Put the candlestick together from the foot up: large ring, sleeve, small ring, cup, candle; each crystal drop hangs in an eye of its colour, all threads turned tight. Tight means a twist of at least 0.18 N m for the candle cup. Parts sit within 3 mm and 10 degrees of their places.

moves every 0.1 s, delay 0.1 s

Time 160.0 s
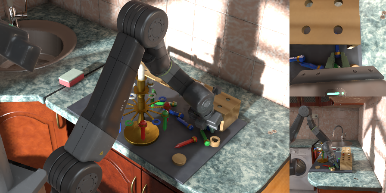C537 R557744527527589537580500441020e496615481

R498487499499501501500
R495474497497503502500
R486467491492509508500
R477466484486517514500
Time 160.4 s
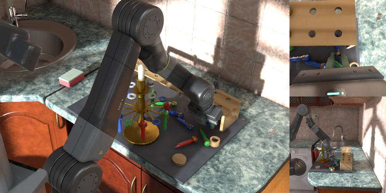C537 R555735525524592530576501435020e490610477

R471468480482522518500
R468471479482524520500
R466472480484524523500
R464471481486524526500
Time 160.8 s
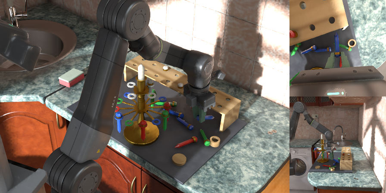C537 R542723517500600501550500413020e484606473

R464470483488524527500
R464469484491524528500
R464469485494524528500
R465469486496523528500
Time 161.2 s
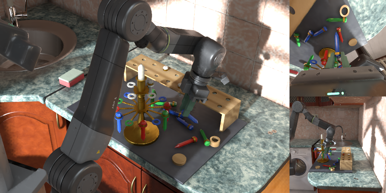C537 R527710510460591494515500401020e486605469

R466468488499523528500
R467468490501523528500
R468469490504523528500
R471472491506521526500
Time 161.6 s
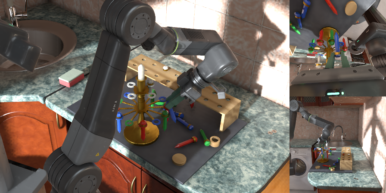C537 R511695505426564518477500403020e487602461

R478483493506517520500
R484494496504512514500
R491499499502506507500
R497500500501502502500
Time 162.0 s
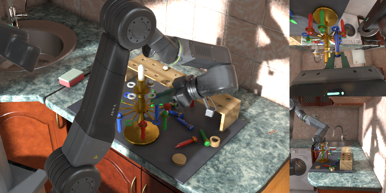C537 R506692503420550532463500407020e488601456

R499500500
hold
R499500500
R499505500500500499500
R499511500501500498500
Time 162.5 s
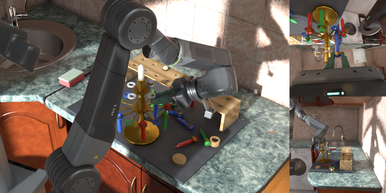C537 R506693503420550532463500407020e488601456

R499517500
R499522500
R499524500
R499525500
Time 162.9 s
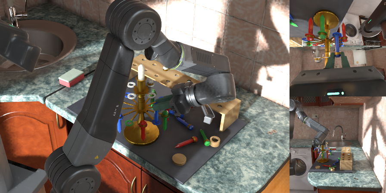C537 R506701504420551533463502407020e493604459

R499523500
R499521500
R498516499
R498510499500500500512
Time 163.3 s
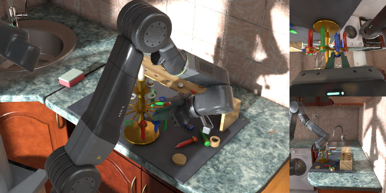C537 R506711504420551533463501407020e498608463

R499504499
R499501500
hold
hold
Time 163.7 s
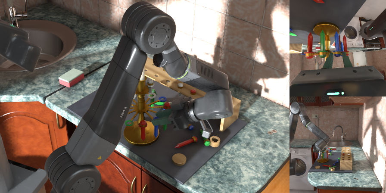C537 R506713504420550533463501407032e499609464

hold
R505487497
R513478495499499498506
R523487497497491492500
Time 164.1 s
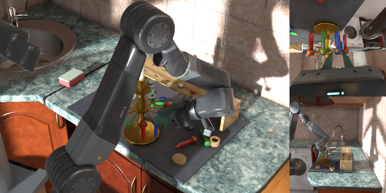C537 R509708503421552532463501407038e498607462

R531504502495482485500
R535519509495477480500
R535529512497474477500
R536533513499473476500
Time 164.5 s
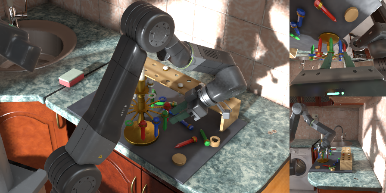C537 R524715506432573505495501400038e499612471

R538533513501472475500
R539534514504472474500
R537534515506473476500
R525532510505480483500
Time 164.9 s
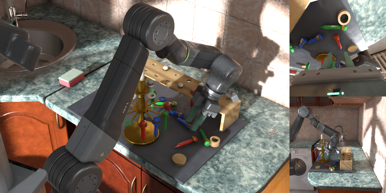C537 R541729512464592487535500406038e500617481

R511528504504488490500
R503517501502495495500
hold
hold
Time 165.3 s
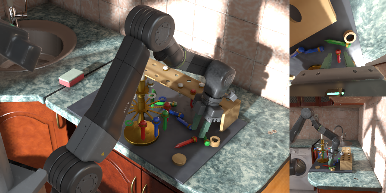C537 R544737513474596486545499411038e500619484

R498499499
R498501499
R497507498501500500500
R496514497
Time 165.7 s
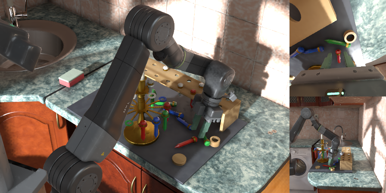C537 R543739513474596487545500411038e501619484

R495516496
R495515497
R497509498
R498504499500500500462
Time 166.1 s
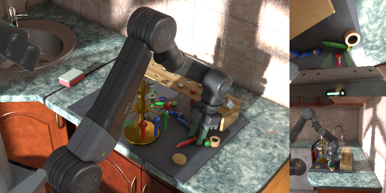C537 R542745512474596487545500411038e502622486

hold
hold
hold
hold
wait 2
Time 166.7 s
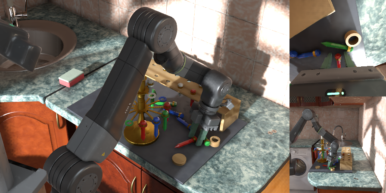C537 R542745512474596487545500411028e502622486

hold
R499497500
R499486501501501499500
R499474505502502497500
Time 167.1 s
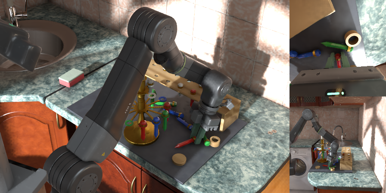C537 R542744512474596487545500410020e501620485

R498467519504504492500
R497467535506507486500
R496469545507510482500
R496471548507511481500
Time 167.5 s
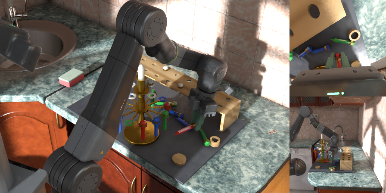C537 R542731523488599495537500407020e490612482

R496472549507511479500
R496471548506511478500
R492469544504512476500
R486468540503514474500
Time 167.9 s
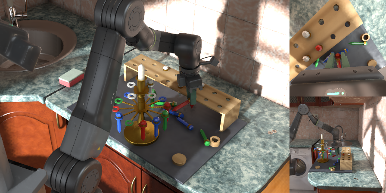C537 R540718544520598503521499402020e477609485

R477467531503514471500
R468466520503515470500
R461468507502514471500
R457472495501513472500
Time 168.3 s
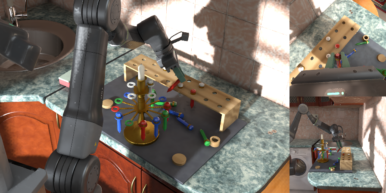C537 R529704556559581498498499400020e462607487

R455476485499513475500
R453478480498512477500
R453480477496512478500
R455482477495512480500
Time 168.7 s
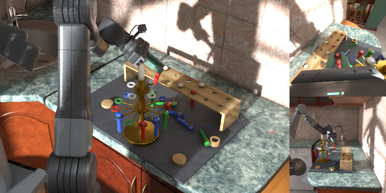C537 R508694550583554485481501402020e449607488

R465492482496510484500
R477502487497507489500
R489504492498504495500
hold
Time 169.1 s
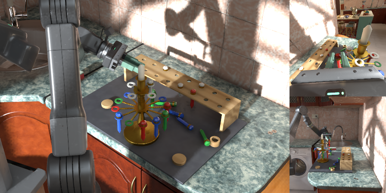C537 R495691544590534472470501405020e442611493

R501500497
hold
hold
hold
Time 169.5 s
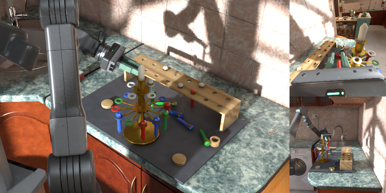C537 R494692544590534471469501405020e442611493

R501499498
R502499498
hold
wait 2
R501505499
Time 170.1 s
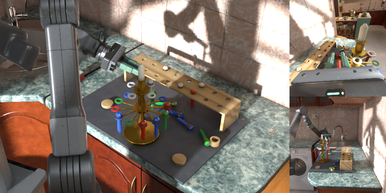C537 R495692544589534471469501405020e442611493

R502511499500500501500
R502517499
R501521499
R501524499
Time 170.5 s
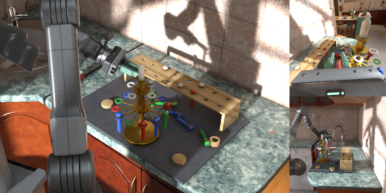C537 R495697544589535471469501405020e442614497

R500525499
R500524498
R500522498
R500516499
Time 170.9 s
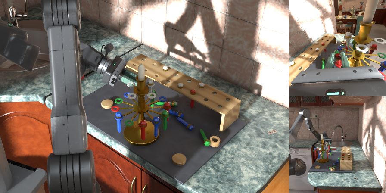C537 R495709544589535471469501405020e441619503

R500510499500500500512
R500504498
R501501498
hold
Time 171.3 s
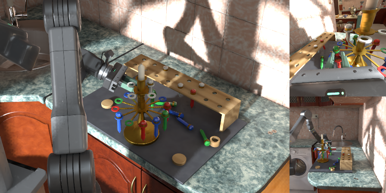C537 R495712544589534471469501405032e441620505

hold
hold
R493488501
R489478503501501502506
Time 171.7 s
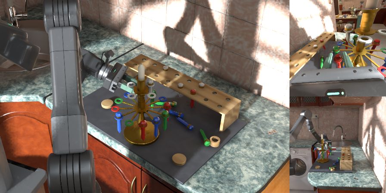C537 R494711544589535471469500405032e441620504

R502476502504504510500
R522480500508507520500
R539486497511510526500
R546493495513511527500
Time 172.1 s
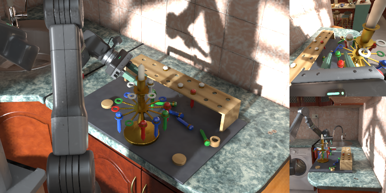C537 R502702544574559468460501409038e449610493

R546501493515511527500
R542506490517511527500
R538513486518511527500
R534519484518510526500
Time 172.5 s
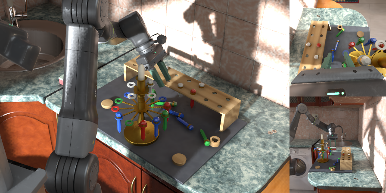C537 R521705541538590477444502417038e464605484

R531526482519511526500
R528530479519511526500
R525533477520511524500
R523535477521511523500
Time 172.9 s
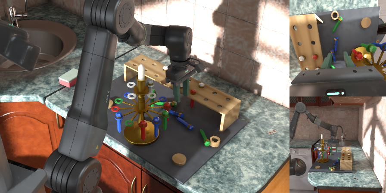C537 R534718532499600502430501428038e480606478

R523536477523511522500
R522534480522510519500
R513530489516507513500
R503525499509504507500
